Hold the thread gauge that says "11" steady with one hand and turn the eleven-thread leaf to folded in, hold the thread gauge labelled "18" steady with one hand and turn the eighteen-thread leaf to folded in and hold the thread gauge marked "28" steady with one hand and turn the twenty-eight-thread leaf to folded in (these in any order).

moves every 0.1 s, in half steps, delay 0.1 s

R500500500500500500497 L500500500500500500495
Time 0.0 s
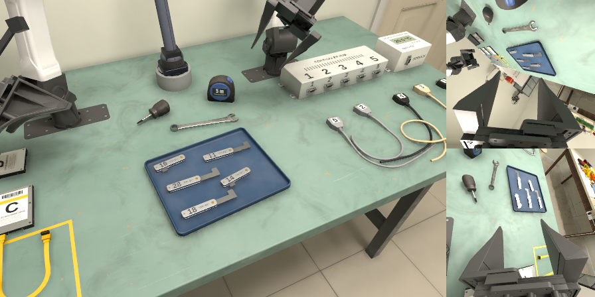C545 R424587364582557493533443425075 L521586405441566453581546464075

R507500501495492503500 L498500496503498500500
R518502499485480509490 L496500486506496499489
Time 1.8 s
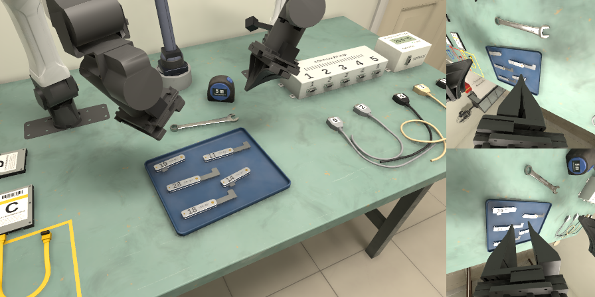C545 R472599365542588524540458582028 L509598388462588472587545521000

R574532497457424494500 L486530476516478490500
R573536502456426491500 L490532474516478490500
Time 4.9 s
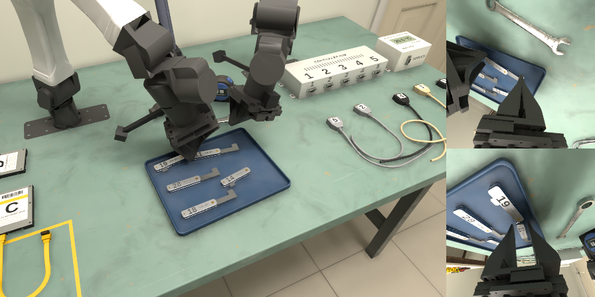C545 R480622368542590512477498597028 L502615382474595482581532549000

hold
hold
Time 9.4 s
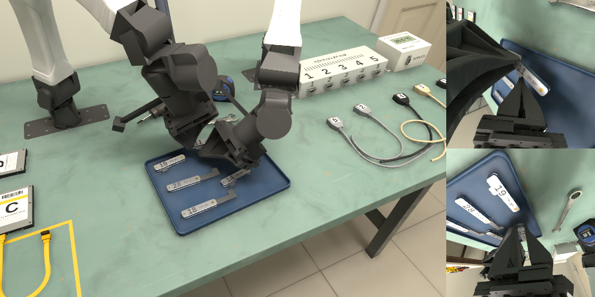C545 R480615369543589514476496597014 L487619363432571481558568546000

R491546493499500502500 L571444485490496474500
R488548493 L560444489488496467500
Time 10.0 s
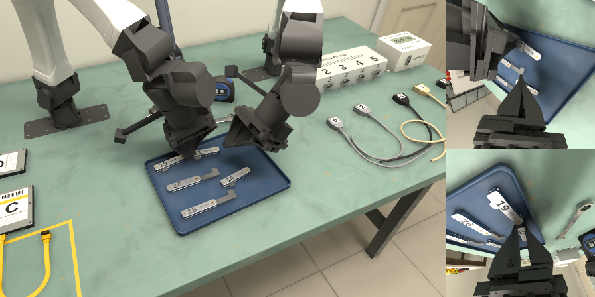C545 R480623368543589514476496597014 L499611363447582477569557545000

hold
L502486497
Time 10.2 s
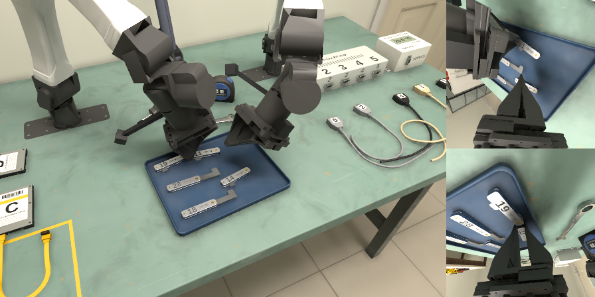C545 R480623368543589514476497597014 L499611363448582477569556545000

R497512498499500502512
hold
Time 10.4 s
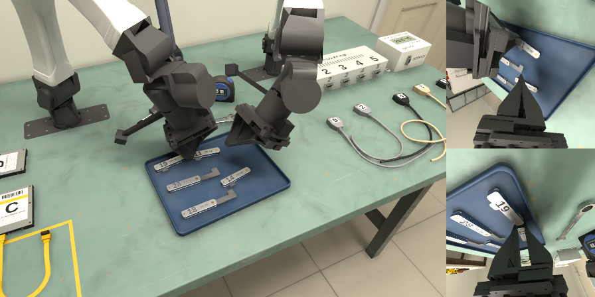C545 R480623369543589514476496597024 L499611363448582477569556545000

hold
hold
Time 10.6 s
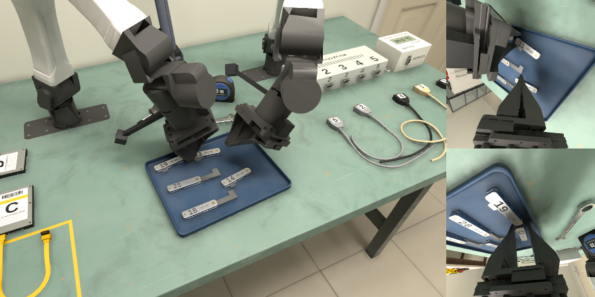C545 R480623369543589514476496597026 L499611363448582477569556545000

R497506495499500502500 L500486497
R502480491498498499500 L495484496497500495500
R504450482497494495500 L487482494496498489500
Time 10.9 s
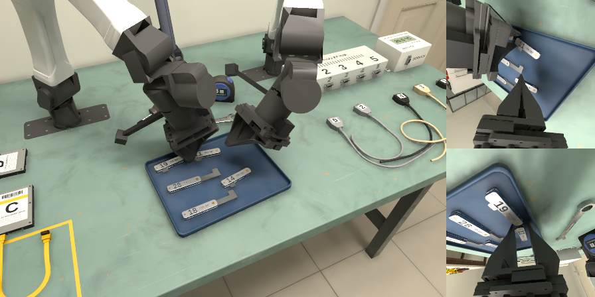C545 R479622368543589514476496597026 L499611363449583477570555545000

R495438461499490494500 L478478495496496482500
R486440438499488494503 L471480498496496476500
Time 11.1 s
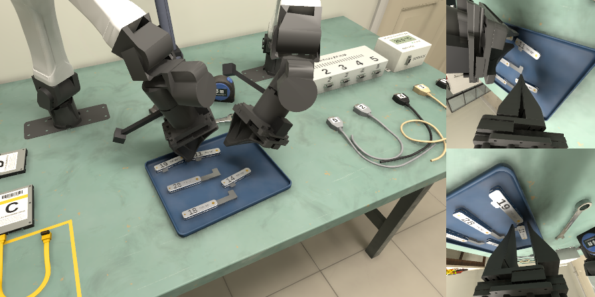C545 R479618365543589516473496596026 L497610363454586476573551546000

R475456419498488496500 L469492504500496472500
R471474411498488496500 L468506508502496471500
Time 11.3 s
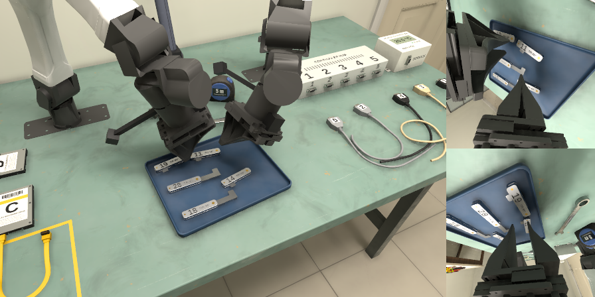C545 R476613358543589516469498595026 L494611363462589476576545547000

R471496418500488497500 L471512508504496472500
R471510431501490498503 L475516503503498477500
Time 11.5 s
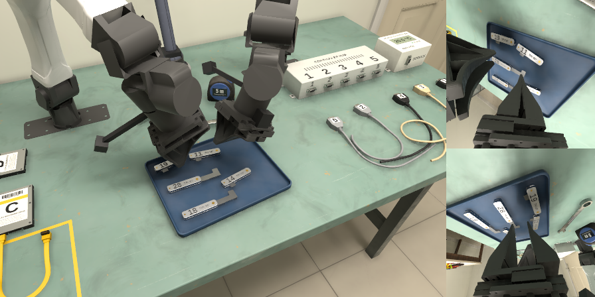C545 R474613351544588517466499594029 L492611364469592476579539547000

R478518454501492498500 L483518499502498484500
R488516470 L492518501502498488500
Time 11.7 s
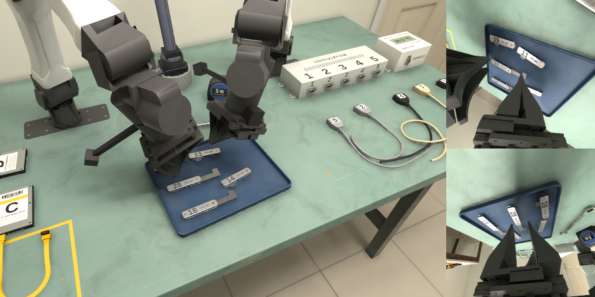C545 R472615348543588518464499593029 L491612364472593476580536548000

R496510482
R500506490500498500500
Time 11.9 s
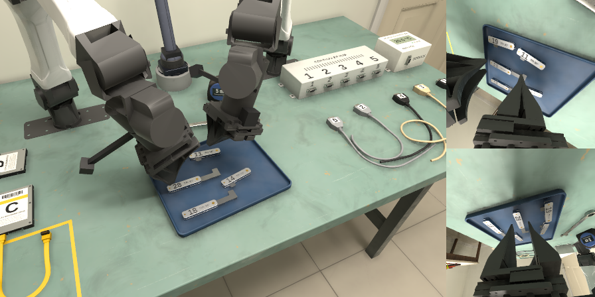C545 R471616346543588518464499593029 L491612364474594476581535548000

L498508499
hold
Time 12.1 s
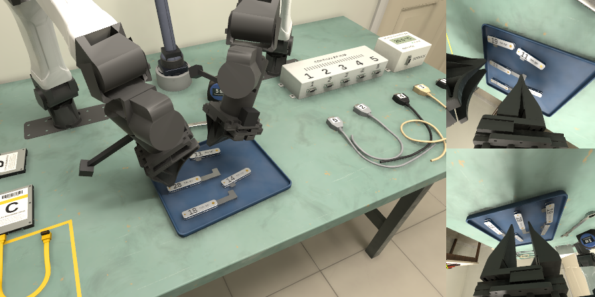C545 R471616346543588518463499593029 L491612364474594476581535548000

hold
R497516495500500503500 L497508495
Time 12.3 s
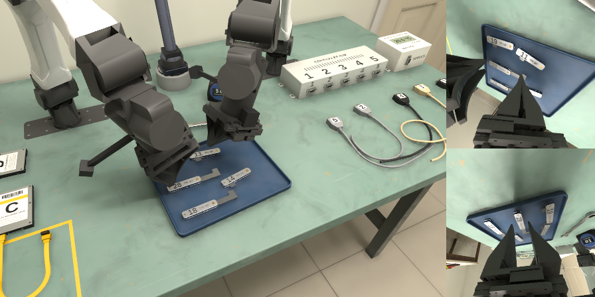C545 R471616346543588518463499593029 L491613364474594476581534548000

R492532491499500504500 L495510491498500499500
R493542492498500506500 L493512487
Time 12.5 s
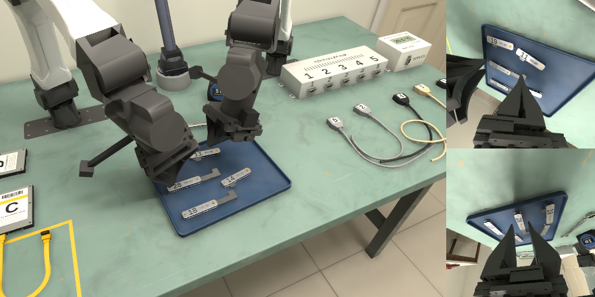C545 R471618345543589518463499593029 L490613364474594476581534548000

R492546497 L493512487
R494540501499500504500 L493516487500498497500
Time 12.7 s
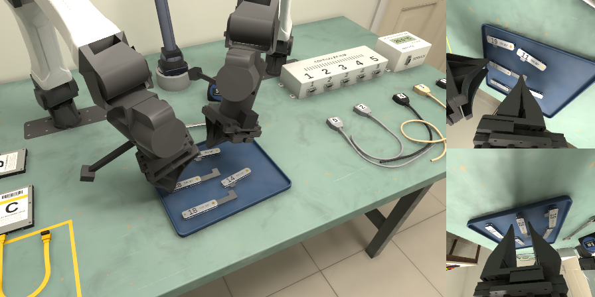C545 R471620345542589517464499593029 L490614363474594476581535547000

R498530503 L493514487
R498520503
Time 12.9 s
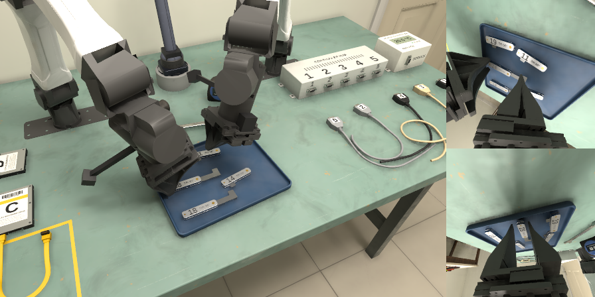C545 R471623345542589517463500593029 L489615363475594477581534548000

R498514503500500503500
hold
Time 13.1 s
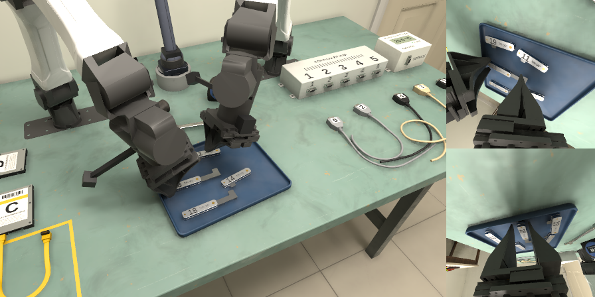C545 R471623345542589517463500593029 L489615363475594477581534548000

R498512503500500503471
hold
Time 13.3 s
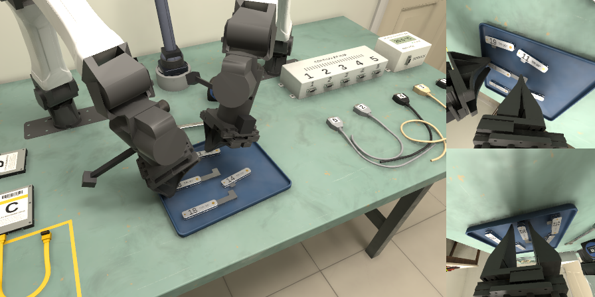C545 R471623345542589516463500593029 L489615363475594477581534548000

hold
hold
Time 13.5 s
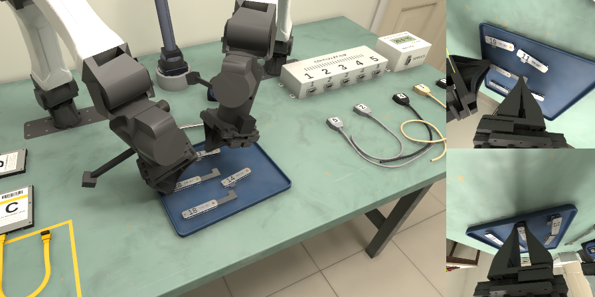C545 R471623345542589516463500593014 L489615363475594477581534548000

R499506502 L496506492
R501486498498500499500 L501516496500500497500
R504462495497500498500 L505526497502500497500
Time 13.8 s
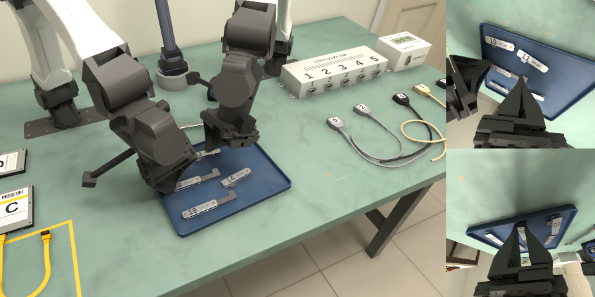C545 R471623345541589517463500593014 L490616362475594476581534548000

R507448495 L510532497
R509440495 L511536496
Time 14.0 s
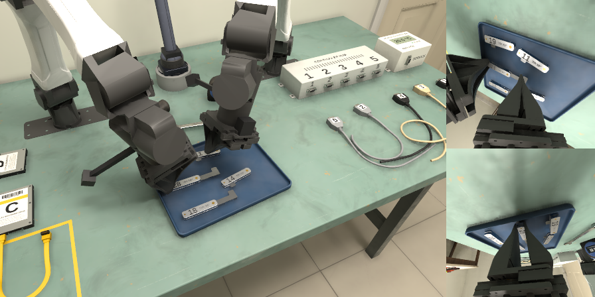C545 R471621345541590517463499593014 L490617362475594477581533548000

R508448493494500495500 L512532497
R507460495 L511528499501498498500
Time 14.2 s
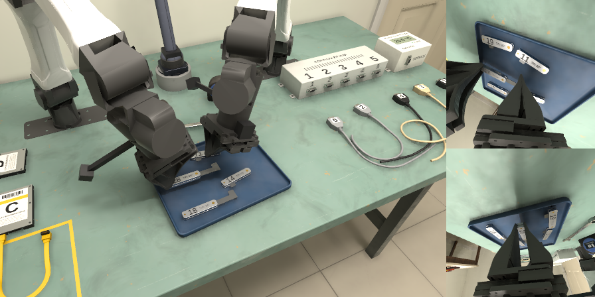C545 R471617345542589516463500593014 L490619361475594476581533548000

hold
R504482498
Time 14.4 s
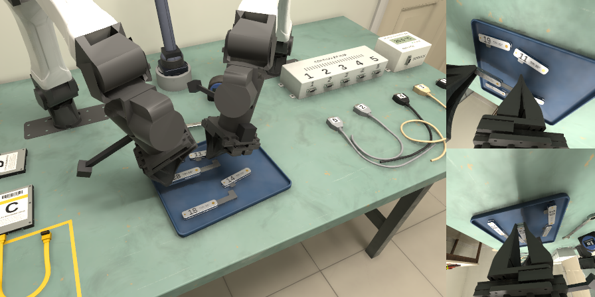C545 R471615345542589516463501593014 L491620361476594476581533548000

hold
hold
